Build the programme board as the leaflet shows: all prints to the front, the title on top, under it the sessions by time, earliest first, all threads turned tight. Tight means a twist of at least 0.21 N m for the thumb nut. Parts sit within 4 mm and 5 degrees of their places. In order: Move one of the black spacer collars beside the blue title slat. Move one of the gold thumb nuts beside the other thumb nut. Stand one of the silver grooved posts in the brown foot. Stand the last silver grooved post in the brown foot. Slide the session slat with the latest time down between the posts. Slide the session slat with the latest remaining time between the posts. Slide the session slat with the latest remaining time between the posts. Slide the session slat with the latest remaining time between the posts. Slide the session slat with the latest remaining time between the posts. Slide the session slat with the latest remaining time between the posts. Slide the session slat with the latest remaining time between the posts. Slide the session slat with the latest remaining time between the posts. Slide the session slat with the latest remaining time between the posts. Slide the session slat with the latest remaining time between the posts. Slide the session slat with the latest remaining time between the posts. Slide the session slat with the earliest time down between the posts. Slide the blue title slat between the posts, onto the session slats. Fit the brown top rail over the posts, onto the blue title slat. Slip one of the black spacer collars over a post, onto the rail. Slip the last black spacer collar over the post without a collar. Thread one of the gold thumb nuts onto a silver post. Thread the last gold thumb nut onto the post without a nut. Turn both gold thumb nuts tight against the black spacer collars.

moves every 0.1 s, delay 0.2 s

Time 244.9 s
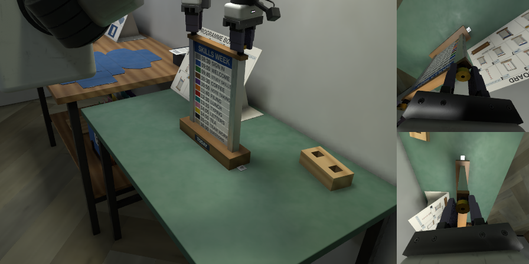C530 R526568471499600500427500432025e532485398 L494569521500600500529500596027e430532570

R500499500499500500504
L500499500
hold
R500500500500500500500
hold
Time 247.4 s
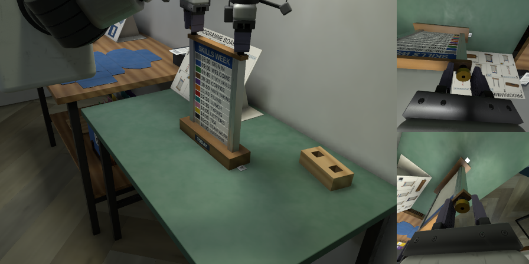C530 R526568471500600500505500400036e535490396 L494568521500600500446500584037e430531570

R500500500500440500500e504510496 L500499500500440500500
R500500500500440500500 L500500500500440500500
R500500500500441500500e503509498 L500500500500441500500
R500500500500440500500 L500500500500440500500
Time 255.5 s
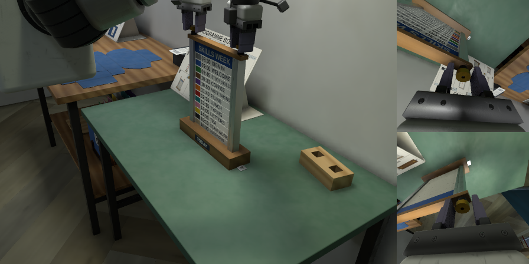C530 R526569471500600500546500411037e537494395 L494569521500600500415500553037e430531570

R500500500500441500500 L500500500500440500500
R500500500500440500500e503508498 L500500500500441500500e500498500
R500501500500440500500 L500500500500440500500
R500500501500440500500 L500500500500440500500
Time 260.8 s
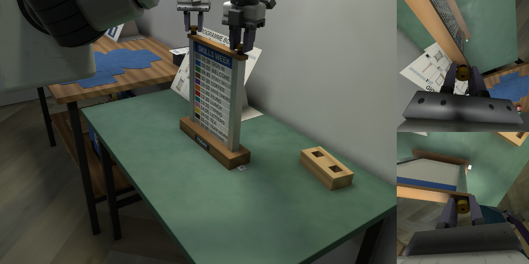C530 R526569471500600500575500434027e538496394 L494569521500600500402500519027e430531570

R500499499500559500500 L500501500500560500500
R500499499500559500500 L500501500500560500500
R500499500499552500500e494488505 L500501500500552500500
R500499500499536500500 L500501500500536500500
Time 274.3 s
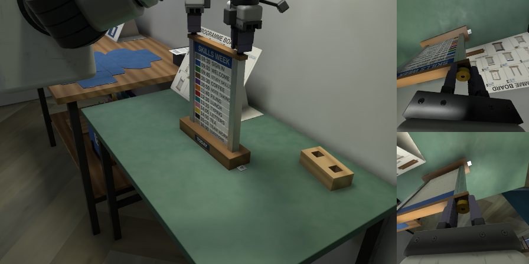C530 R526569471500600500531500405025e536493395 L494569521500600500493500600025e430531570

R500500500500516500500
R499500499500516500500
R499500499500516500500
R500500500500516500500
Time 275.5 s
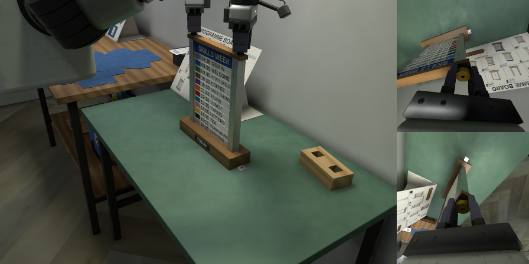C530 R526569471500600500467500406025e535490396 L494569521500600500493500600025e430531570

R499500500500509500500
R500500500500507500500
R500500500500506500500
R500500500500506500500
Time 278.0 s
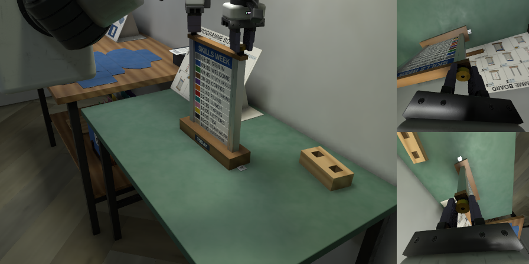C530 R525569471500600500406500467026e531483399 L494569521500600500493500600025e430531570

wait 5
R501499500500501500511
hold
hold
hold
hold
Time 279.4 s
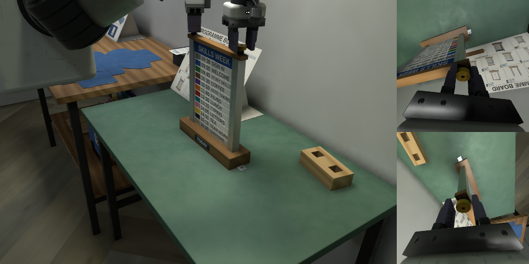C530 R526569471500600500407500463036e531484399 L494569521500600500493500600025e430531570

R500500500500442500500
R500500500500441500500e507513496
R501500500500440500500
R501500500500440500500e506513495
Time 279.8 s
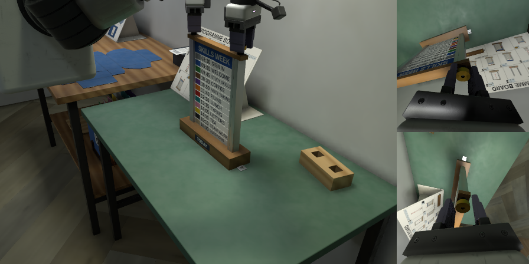C530 R526569471500600500453500412036e534488397 L494569521500600500493500600025e430531570

R500501500500440500500
R500500500500440500500e504510497
R500500499499440500500
R500500500500440500500
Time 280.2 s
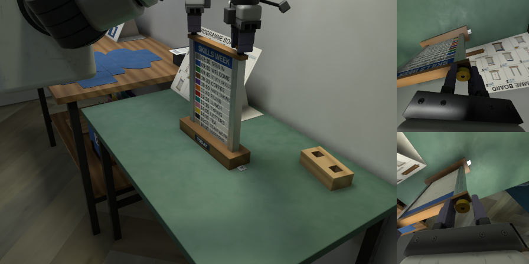C530 R526569471500600500538500408036e536494395 L494569521500600500493500600025e430531570

R500501500500440500500e503509498
R501500500500453500500
R500499500500477500500
R500500500500494500500
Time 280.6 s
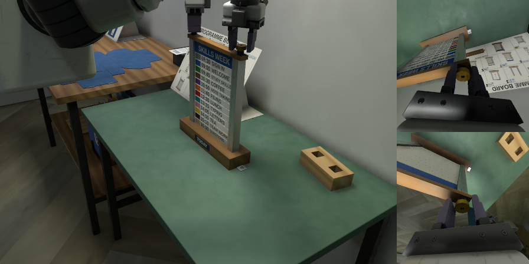C530 R526569471500600500595500469036e538498393 L494569521500600500493500600025e430531570

hold
hold
hold
R500500500500500500464
hold
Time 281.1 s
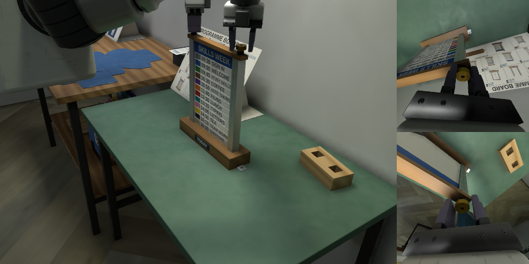C530 R526569471500600500598500480036e538499393 L494569521500600500493500600025e430531570

hold
hold
R501500499
hold
R501500499500502500500
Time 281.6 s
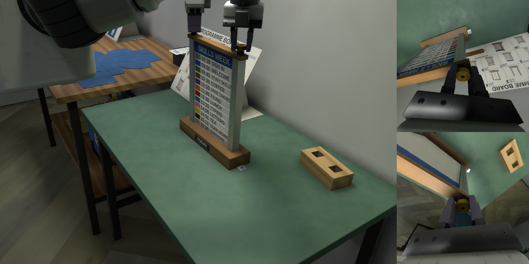C530 R526569471500600500598500480027e538499393 L494569521500600500493500600025e430531570

R501500499500507500500
R501500500500513500500
R501500500500516500500
R501500500500516499500
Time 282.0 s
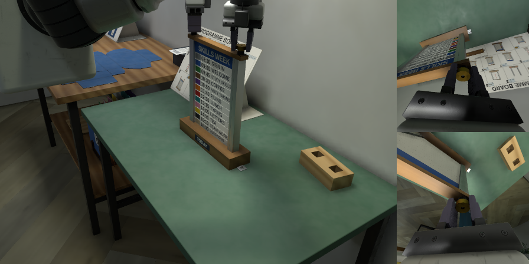C530 R526569471500600500596500474026e538499393 L494569521500600500493500600025e430531570

R501500499500516499500
R501500500500517500500
R501500500500518500500e498495502
R501500500500517500500
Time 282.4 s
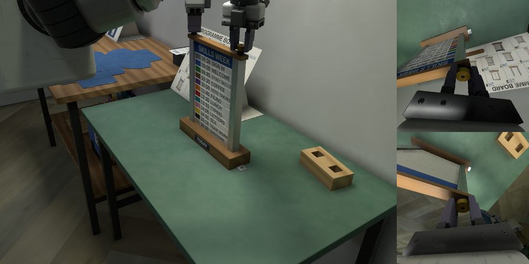C530 R526569471500600500588500453026e538498393 L494569521500600500493500600025e430531570

R501500499500513500500
R501500499500509500500
R501500500500507500500
R501500500499507500500
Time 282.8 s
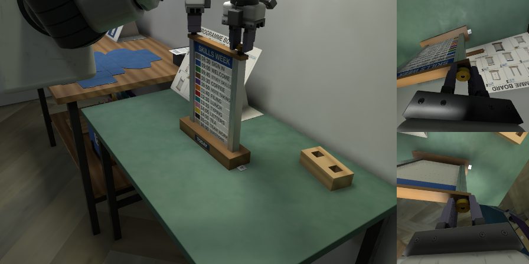C530 R526569471500600500577500436027e538497394 L494569521500600500492500600025e430531570

R501500500499507499500
R501500499500507499500
R501499499500510500500
R501499499500514500500
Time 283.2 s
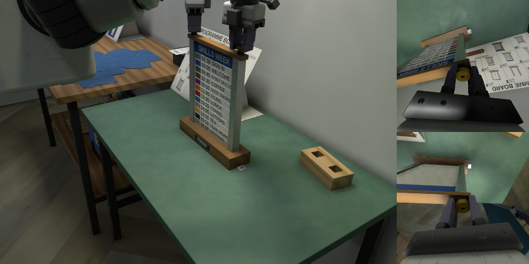C530 R526569471500600500571499430027e537497394 L494569521500600500493500600025e430531570

R501499500500516500500
R501500500500517499500e498494502
R501500499500517500500
R500500499500517500500
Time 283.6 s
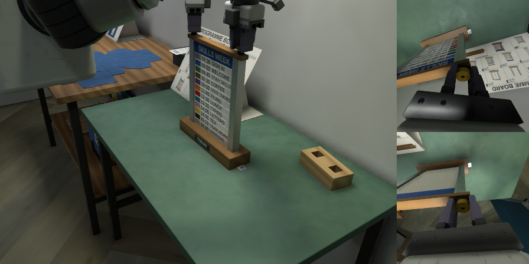C530 R526569471500600500556500417027e537496394 L494569521500600500492500600025e430531570

R501500499500517500500
R501500499499516500500
R501500499499516500500
R500500499500517500500e497494502
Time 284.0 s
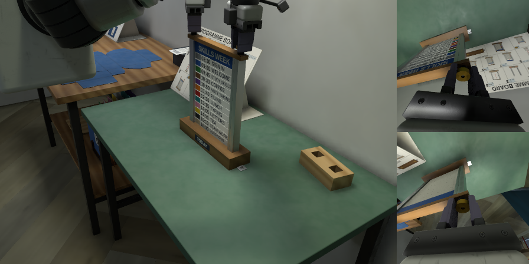C530 R526569471500600500533500405026e537494395 L494569521500600500493500600025e430531570

R500500499500513500500
R500500499500509500500
R501500499500507500500
R501500499499506500500
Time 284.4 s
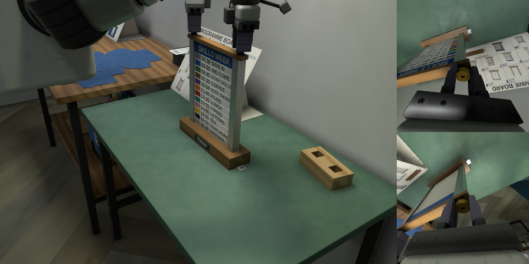C530 R526569471500600500515500401027e536493395 L494569521500600500493500600025e430531570

R500500499499506500500
R500499499500507500500
R500499499500511500500
R500500499500515500500
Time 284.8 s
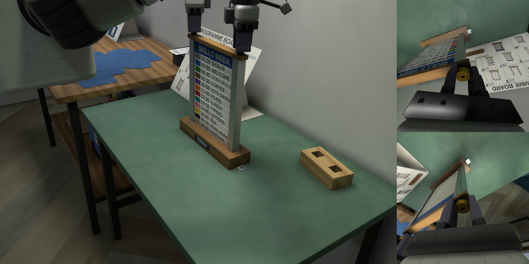C530 R526569471500600500507500400027e536492395 L494569521500600500493500600025e430531570

R500500499500517500500
R500500499499517500500
R500500499499517500500
R500500499500516500500
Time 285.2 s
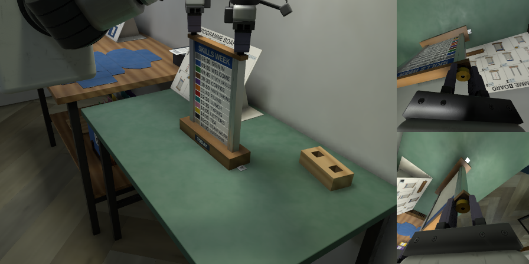C530 R526569471500600500488500401027e535492395 L494569521500600500493500600025e430531570

R500500500500516500500e497493502
R500500500500516500500
R500500500500516500500
R500500499500516500500
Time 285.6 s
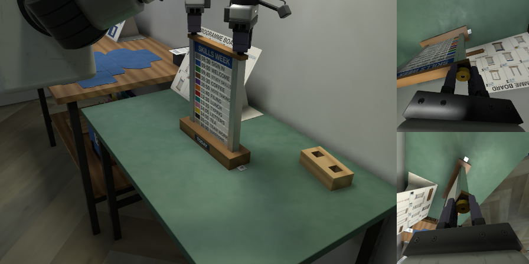C530 R526569471500600500462500408026e534489396 L494569521500600500493500600025e430531570

R500500499500517500500
R500499500499517500500
R500499500499513500500
R500500500500509500500
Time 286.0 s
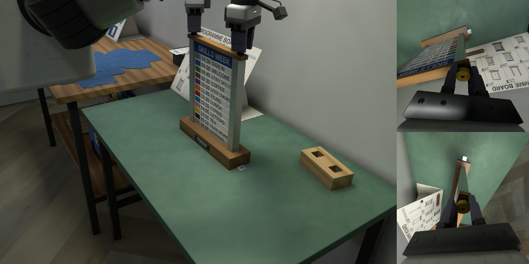C530 R526569471500600500444500417027e534489397 L494569521500600500493500600025e430531570

R500500500500507500500
R500500500500506500500
R500500500500506500500
R500500500500507500500
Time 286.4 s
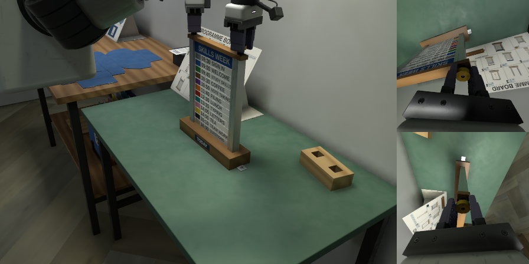C530 R526569471500600499434499425027e533488397 L494569521500600500493500600025e430531570

R500500500500510500500
R500500500500514500500e497494502
R500500500500516500500
R500500500500517500500
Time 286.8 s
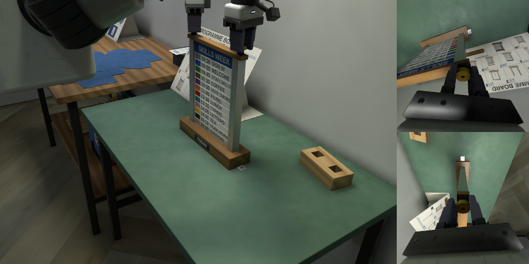C530 R526569471500600500426499433027e533487397 L494569521500600500493500600025e430531570

R500500500500517500500
R500499500500516500500
R500499500500516500500
R501500500500515500500
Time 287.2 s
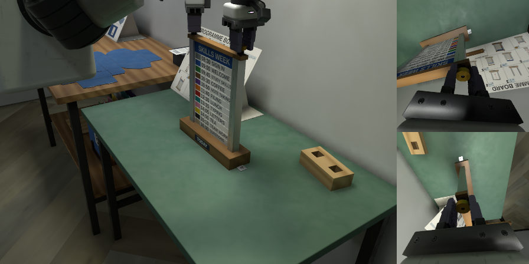C530 R526569471500600500412499453027e532485398 L494569521500600500493500600025e430531570

R501500500500509500500
R501500500500504500500
hold
hold
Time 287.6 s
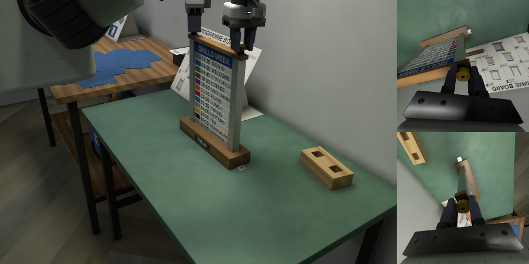C530 R526569471499600500405499468025e531484399 L494569521500600500493500600025e430531570

R499500500500505500500e490484509
R500500500500509499500e481472516
R500500500500510499500e478470520
R500500500500510499500e479475518
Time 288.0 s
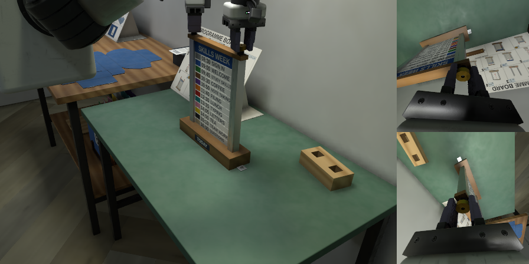C530 R526569471499600500404499471026e530482400 L494569521500600500493500600025e430531570

R501499500e486484512
R501499500500503500500e494494505
hold
hold
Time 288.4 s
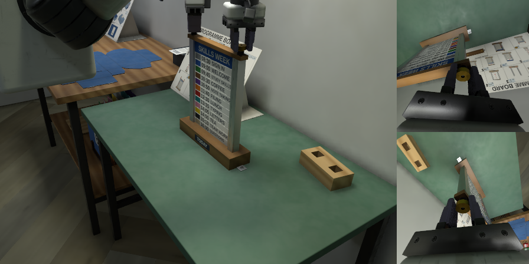C530 R526569471500600500402500481026e522472407 L494569521500600500493500600025e430531570

R501499500500501500519 L500500500500500500520
hold
hold
hold
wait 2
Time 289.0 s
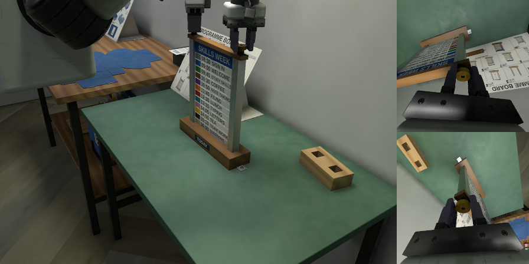C530 R526569471500600500402500482034e522472407 L494569521500600500493500600027e430531570

hold
hold
R500499500 L500498500
R499489500 L500488500
R499478498500499500500 L499478500500498500500
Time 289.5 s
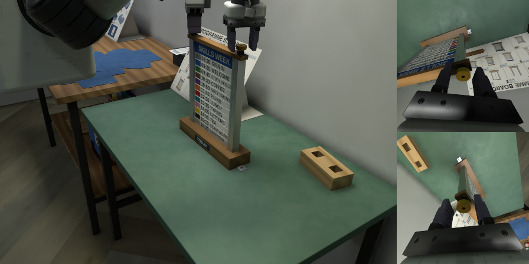C530 R526569471500600500402500482045e522472407 L494569521500600500493500600045e430531570

R498473491500490500500 L491473502500490500500
R495476482500480500500 L482475504500481500500
R492485473500472500500 L472485506500472500500
R491494468500466500500e512513456 L467494507500466500500
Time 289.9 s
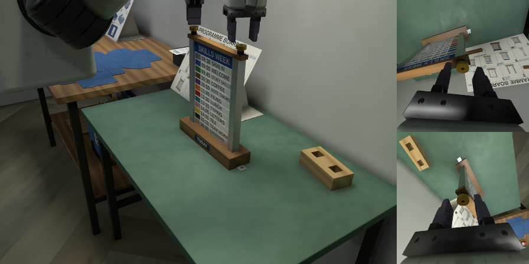C530 R526561469500600500403500477045e521469402 L493561521500600500487500599045e429528571

R491499466500464500500e521529450 L465499508500464500500
R491500465500463500500e523540447 L465499508500463501500
R491500466499464500500e518540451 L466500508499463501500
R492500466499464500500e508530457 L466500508500464500500
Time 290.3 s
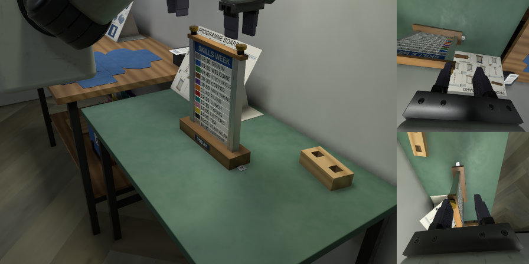C530 R522557456500600501424501435045e526474383 L480557524501600501444500583045e418525576

R492500468499466500500 L467499508500466500500
R492499471500469500500 L470499507500469501500e468494507
R494499478500476501500 L478499505500476501500
R496500485499484501500 L485500503500483500500
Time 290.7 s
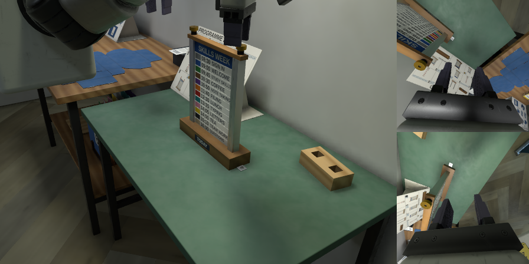C530 R519557442501600500466501406045e530487365 L466557527500600500410500544045e405525579

R498500493499492500500 L493500502500492500500
hold
R500500500
L501500500500500500500
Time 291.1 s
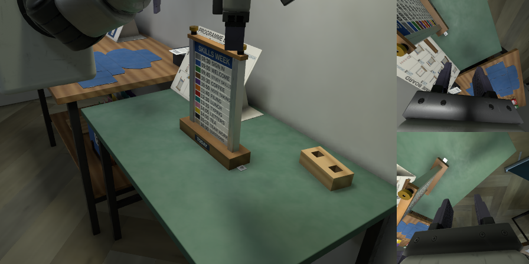C530 R517557435500600500492500400045e529490357 L459557528500600500402500519045e397523580

hold
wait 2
R500501500
hold
hold
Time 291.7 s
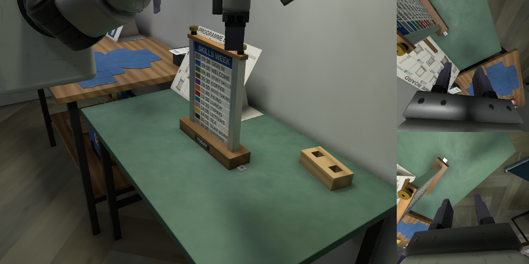C530 R517557435500600500492500400045e529490357 L459557528500600500402500519045e397523580

hold
hold
hold
hold
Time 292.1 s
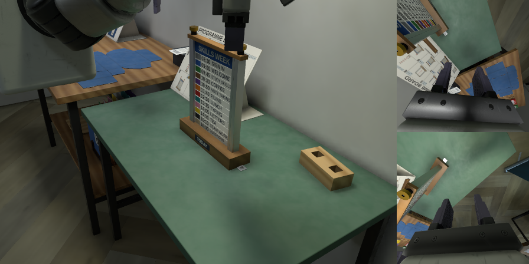C530 R517557435500600500492500400045e529490357 L459557528500600500402500519045e397523580

hold
hold
hold
hold
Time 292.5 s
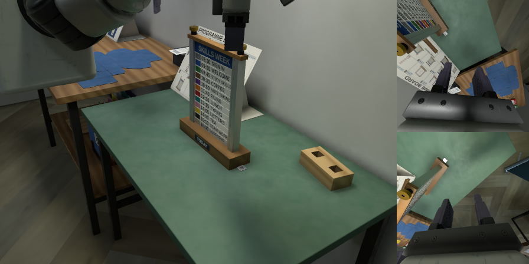C530 R517557435500600500492500400045e529490357 L459557528500600500402500519045e397523580

done
